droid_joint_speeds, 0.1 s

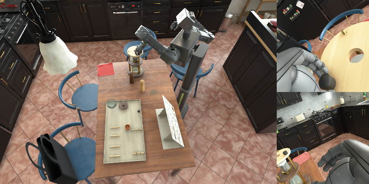R joints -49 43 67 130 120 -67 22, 301 -344 447, 8 86 -50, 100 -9 0, 27, tips 13 20 105, 18 59 106, 3 59 106, -11 60 102, -23 61 92. L joints 124 10 -134 114 90 -77 151, 459 103 347, 0 0 -100, -53 -85 0, 30, tips 13 -18 104, 20 -60 105, 5 -60 105, -8 -35 54, -19 -34 48. Torso joints 862. Base. Camera -268 1220 1516, 32 -49 -81, -84 -55 0

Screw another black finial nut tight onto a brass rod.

[0.00, 0.00, 0.00, -0.01, 0.00, -0.01, -0.01, 0.66, 0.000, 0.000, 0.000, 0.000, 0.000, 0.000, 0.000, 0.000, 0.000, 0.000, 0.000, 0.000, 0.000, 0.000, 0.000, 0.01, -0.02, -0.01, 0.00, 0.02, 0.02, 0.00, 0.63, 0.000, 0.000, 0.000, 0.000, 0.000, 0.000, 0.000, 0.000, 0.000, 0.000, 0.000, 0.000, 0.000, 0.000, 0.000, 0.000, 0.000, 0.000, 0.00]
